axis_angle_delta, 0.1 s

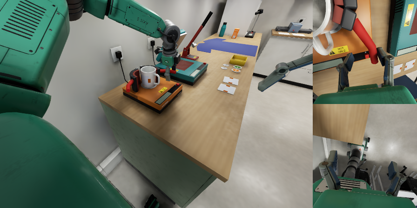R 399 -71 286, 0 0 -100, 0 -100 0, 116. L 627 334 124, 28 2 -96, 96 10 28, 61. Camera 111 52 418, 60 45 -66, 60 -80 0

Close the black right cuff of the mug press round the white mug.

right position: 0.1 0.0 0.0; rotation: 0.32 -0.95 0.01 0.1
left position: -0.2 -0.2 1.3; rotation: 0.21 0.24 -0.95 1.6
